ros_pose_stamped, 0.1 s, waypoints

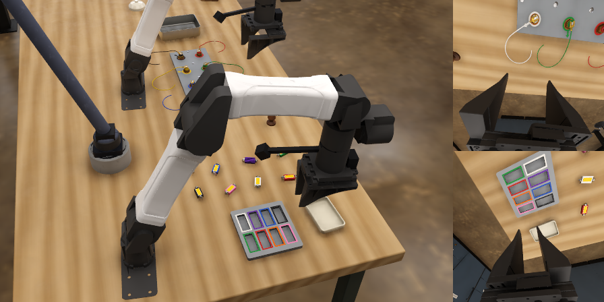R 399 -293 121, -4 0 -100, 3 100 0, 31. L 397 294 114, -3 1 -100, -4 100 1, 75. Camera 141 -929 866, 12 72 -68, 99 -15 1
right_pose: {position: {x: 0.3988, y: -0.2927, z: 0.1210}, orientation: {x: -0.015, y: -1.000, z: 0.000, w: 0.019}}
right_gripper: {position: 0.0306}
left_pose: {position: {x: 0.3970, y: 0.2937, z: 0.1142}, orientation: {x: 0.019, y: -1.000, z: -0.004, w: 0.013}}
left_gripper: {position: 0.0750}

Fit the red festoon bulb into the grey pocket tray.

right_pose: {position: {x: 0.4278, y: -0.2059, z: 0.0714}, orientation: {x: -0.004, y: -0.999, z: 0.016, w: -0.028}}
right_gripper: {position: 0.0231}
